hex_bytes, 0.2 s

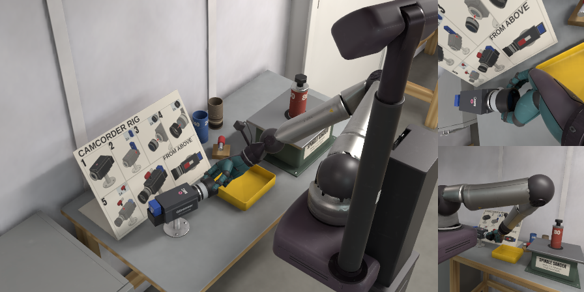R -26 1190 1232, -63 33 -70, -45 58 68, 49, tips 10 9 124, 23 72 124, 5 74 124, -10 43 56, -22 42 50. Camera 1298, 0 64 77, 100 0 0

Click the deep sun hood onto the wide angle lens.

8027FE806800800800A45800800800800800800800800800800800800800800800
